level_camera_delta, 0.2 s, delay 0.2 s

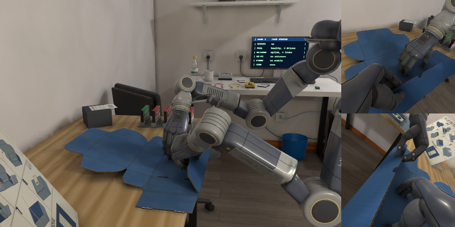R 29 422 999, -2 100 0, -24 -1 -97, 76, tips 15 1 124, 21 92 125, 4 92 125, -12 92 122, -28 93 107. L 64 383 869, 31 77 55, 88 -2 -47, 0, tips 18 -41 123, 22 -56 126, 4 -50 123, -13 -50 120, -28 -52 110. Base. Camera 1238, 0 27 96, 100 1 0

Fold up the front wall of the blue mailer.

R501511501501500498498t499503500i499500500m501502502r500500500 L499494504484499507501t500502500i500497500m500497500r500497500l500497500 B500500500
